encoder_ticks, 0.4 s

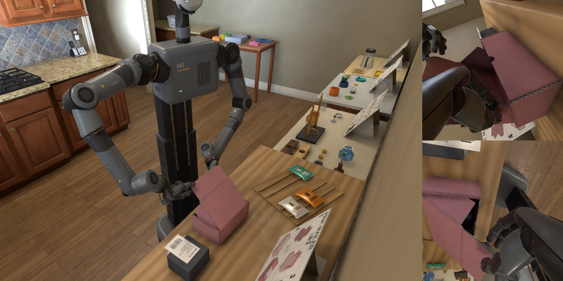R joints 55 82 -109 95 -22 49 -102, 400 -213 221, 8 98 -17, -43 -11 -90, 28, tips 17 24 123, 25 68 125, 6 68 125, -13 41 66. L joints 5 23 -76 80 -85 -52 43, 396 -23 115, 89 32 -34, -35 94 -4, 0, tips 17 -35 124, 24 -48 124, 6 -51 122, -14 -43 56. Torso joints 875. Base. Camera 1124 -607 971, -69 48 -54, 58 82 -2
2673,2978,809,3134,1793,2606,888,28,17,24,123,25,68,125,6,68,125,-13,41,66,2101,2312,1179,2956,1084,1454,2533,0,17,-35,124,24,-48,124,6,-51,122,-14,-43,56,875,0,0,2048

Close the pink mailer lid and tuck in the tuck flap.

2693,2945,786,3147,1804,2564,900,21,17,29,123,26,65,124,6,65,124,-13,41,65,2101,2312,1180,2956,1085,1455,2532,0,18,-51,119,23,-36,119,6,-48,121,-14,-43,56,875,0,0,2048
